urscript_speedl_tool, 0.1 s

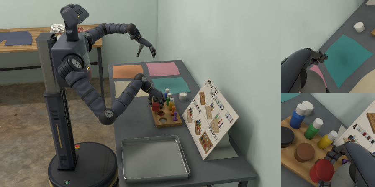R 87 981 1541, -1 100 0, 98 1 18, 43, tips 15 17 124, 24 76 126, 6 75 125, -10 42 56, -22 42 51. L 28 828 1968, 0 100 0, -100 0 9, 96, tips 15 12 123, 21 -106 124, 4 -106 125, -13 -107 122, -28 -104 102. Base. Camera 1070, -1 50 86, 100 1 0

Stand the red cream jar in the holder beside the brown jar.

speedl(in_tool([-0.024, 0.070, 0.042, -0.05, -0.03, 0.15]), a=5) # right
rq_move(179) # right
set_thumb([0.000, 0.000, 0.000]) # right
set_index([0.000, 0.000, 0.000]) # right
set_middle([0.000, 0.000, 0.000]) # right
set_ring([0.000, 0.000, 0.000]) # right
set_little([0.000, 0.000, 0.000]) # right
speedl(in_tool([0.000, 0.000, 0.000, 0.00, 0.00, 0.00]), a=5) # left
rq_move(0) # left
set_thumb([0.000, 0.000, 0.000]) # left
set_index([0.000, 0.000, 0.000]) # left
set_middle([0.000, 0.000, 0.000]) # left
set_ring([0.000, 0.000, 0.000]) # left
set_little([0.000, 0.000, 0.000]) # left
set_base([0.000, 0.000, 0.00])
